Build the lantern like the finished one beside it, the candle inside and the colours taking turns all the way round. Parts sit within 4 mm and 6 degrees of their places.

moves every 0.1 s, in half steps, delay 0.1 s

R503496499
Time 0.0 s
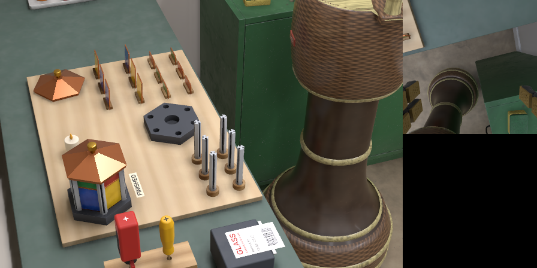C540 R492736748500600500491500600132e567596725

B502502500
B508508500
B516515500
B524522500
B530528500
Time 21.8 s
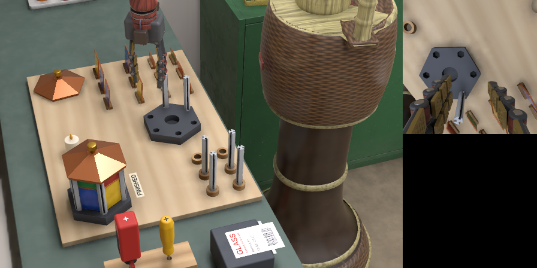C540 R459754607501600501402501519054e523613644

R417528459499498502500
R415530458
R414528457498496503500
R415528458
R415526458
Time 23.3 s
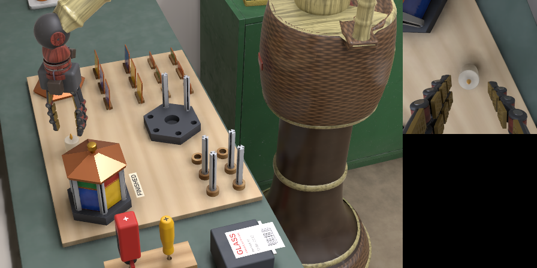C540 R412771583501600500401500515054e495653629

R504536498
R504550500
R503548502
R503538502499498502500
R505526503
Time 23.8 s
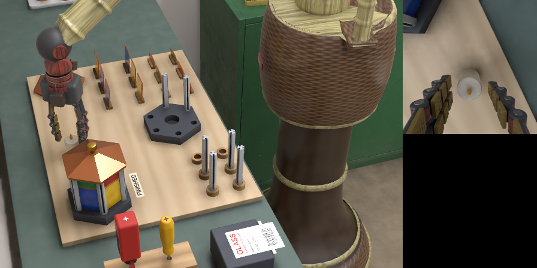C540 R413780583501600500401501515054e494660628

R503510502
hold
hold
R502496504500500500478
hold
hold
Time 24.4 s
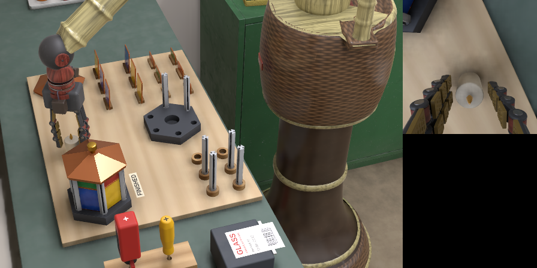C540 R413785583500600500401500514054e493662628

hold
hold
hold
hold
hold
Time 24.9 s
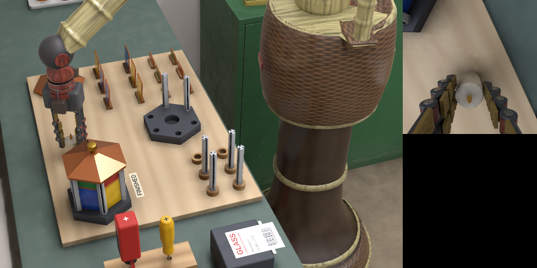C540 R413785583500600500401500514037e493662628

hold
hold
R503494502
R503480502
R503462502
R503442502
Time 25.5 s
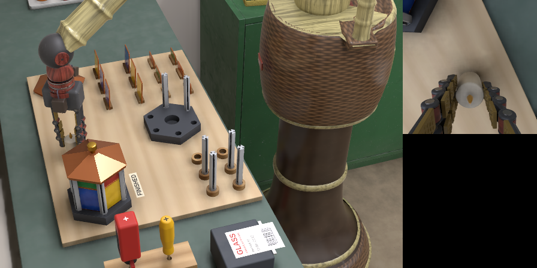C540 R413781583500600500401500514036e494660628

R507428504
R518422509
R531424515
R549440524500498500500
R564456529
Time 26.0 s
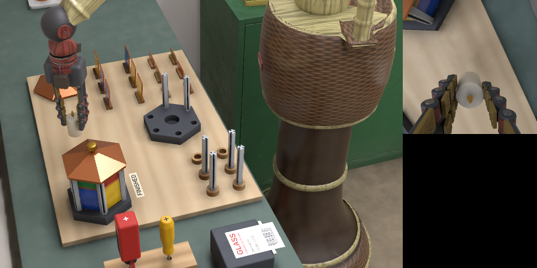C540 R419764585499600500401499514036e500642631

R582480538501496498500
R593494543501496498500
R601502546501496498500
R603502547499496497500
R603502547499496497500
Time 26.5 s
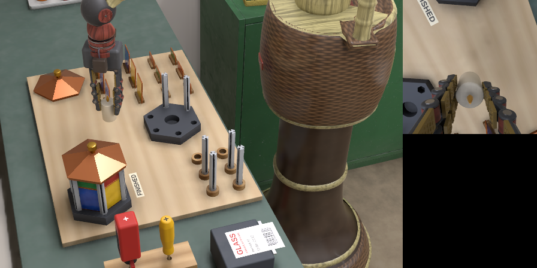C540 R440762595499600500401499511036e511627636

R603502547501496498500
R601502546501496498500
R600506545501496498500
R587518539
R573530535
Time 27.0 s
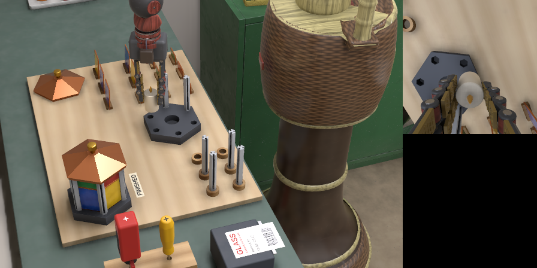C540 R469765608499600500400499507036e526614643

R555538526
R537536517
R520534510
R508530505
R504518505
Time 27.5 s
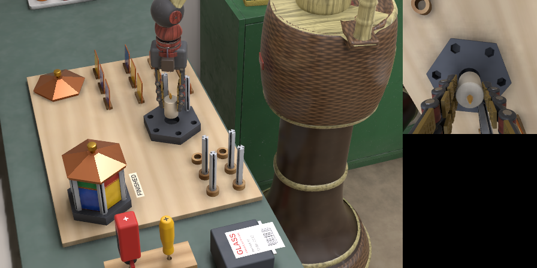C540 R477775612500600500400500507036e526616642

hold
hold
hold
R502496501
hold
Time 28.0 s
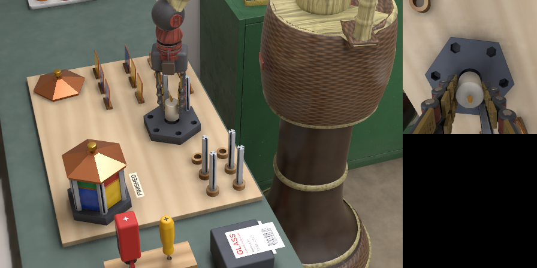C540 R478776612500600500400500507036e525617641

hold
R500496500
hold
hold
hold
R503502502499498502500
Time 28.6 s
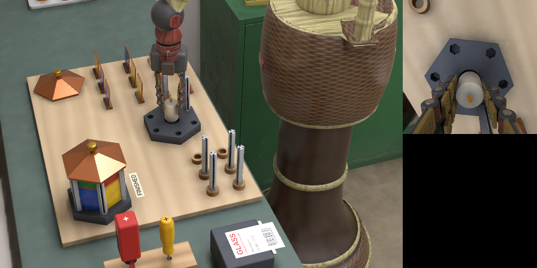C540 R477776612500600500400500507036e524618641

R503506502
R503510502
R501512503
R501522503
R502528504
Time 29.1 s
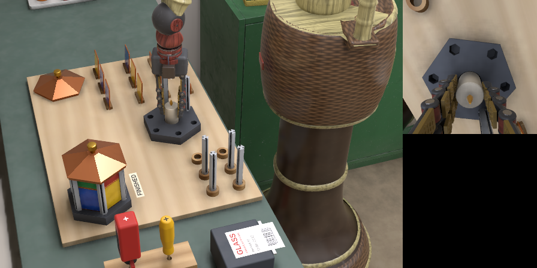C540 R477780612500600500400500506036e523619640

R503518502
R503504502
hold
hold
R503500502500500500510
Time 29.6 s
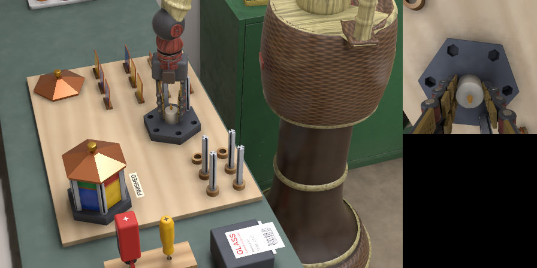C540 R477783612499600500400499506036e522622639

hold
hold
hold
hold
hold
R502488504
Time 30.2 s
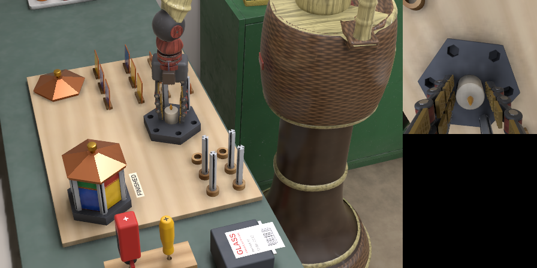C540 R477784612500600500400499506047e521622639

R502474504
R501456503
R503438502
R502420501
R502404501
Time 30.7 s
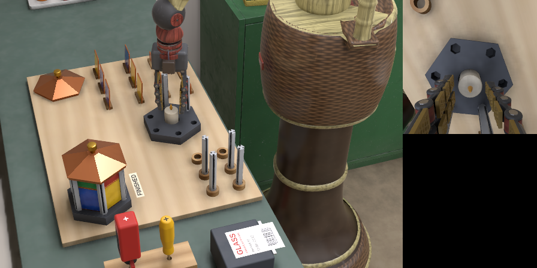C540 R478771612499600500400499506047e528614643

R505404496501500498484
R511414483
R518436464
R523454446
R530474431498500499500
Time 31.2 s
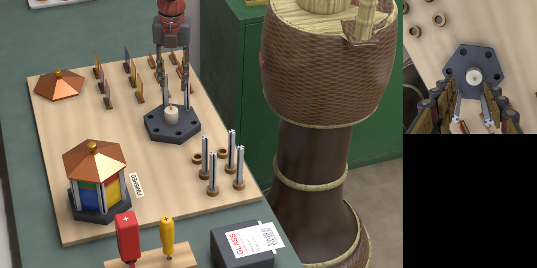C540 R481752604500600500400500506035e538604645

R538492418
R544504409
R542506405
R542506408
R541508410
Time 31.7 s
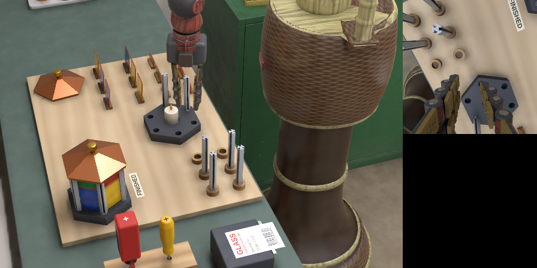C540 R490752582500600500400500506031e541606636

R539510421
R532510432
R523508449
R518506464
R512502481
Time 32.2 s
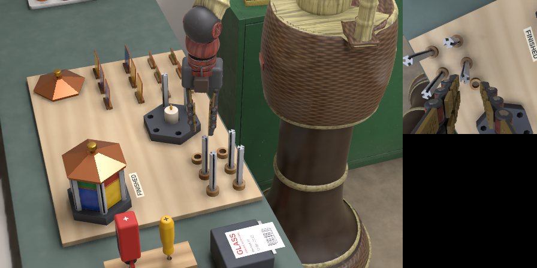C540 R498756563500600500400500506031e544611624

R506498494
hold
hold
hold
hold
hold
